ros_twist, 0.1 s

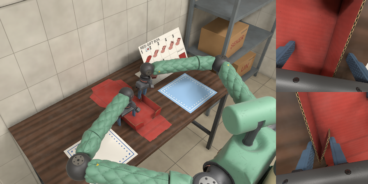R 793 -97 45, 1 20 -98, 3 98 21, 32. L 730 97 16, 0 2 -100, 3 100 2, 109. Base. Camera -81 777 1214, 53 -51 -68, -70 -72 0

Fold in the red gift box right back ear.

right_twist: {linear: {x: -0.012, y: -0.010, z: -0.009}, angular: {x: 0.00, y: 0.00, z: 0.00}}
right_gripper: {position: 0.018}
left_twist: {linear: {x: 0.000, y: 0.000, z: 0.000}, angular: {x: 0.00, y: 0.00, z: 0.00}}
left_gripper: {position: 0.110}
cmd_vel: {linear: {x: 0.000, y: 0.000}, angular: {z: 0.00}}
